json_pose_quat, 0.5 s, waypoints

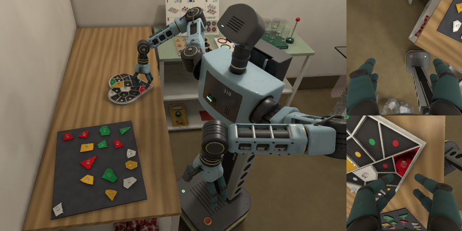R 171 -530 69, 17 14 -98, -68 73 -1, 41, tips 19 -29 131, 19 28 131, -19 27 131, -19 -27 131. L 405 245 285, 0 0 -100, 0 -100 0, 112, tips 19 66 131, 19 -66 131, -19 -66 131, -19 66 131. Base. Camera 754 519 995, -44 -56 -70, -81 58 4
{"right": {"position": [0.171, -0.530, 0.069], "rotation": [0.104, -0.362, 0.926, 0.037], "gripper": 0.041, "thumb": [0.019, -0.029, 0.131], "index": [0.019, 0.028, 0.131], "middle": [-0.019, 0.027, 0.131], "ring": [-0.019, -0.027, 0.131]}, "left": {"position": [0.405, 0.245, 0.285], "rotation": [0.000, -1.000, 0.000, 0.001], "gripper": 0.112, "thumb": [0.019, 0.066, 0.131], "index": [0.019, -0.066, 0.131], "middle": [-0.019, -0.066, 0.131], "ring": [-0.019, 0.066, 0.131]}, "base": [0.000, 0.000, 0.000]}

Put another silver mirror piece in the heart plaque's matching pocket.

{"right": {"position": [0.300, -0.379, 0.078], "rotation": [0.080, -0.387, 0.918, 0.033], "thumb": [0.019, -0.029, 0.132], "index": [0.019, 0.029, 0.131], "middle": [-0.019, 0.028, 0.131], "ring": [-0.019, -0.029, 0.131]}, "left": {"rotation": [0.000, -1.000, 0.000, 0.000]}}
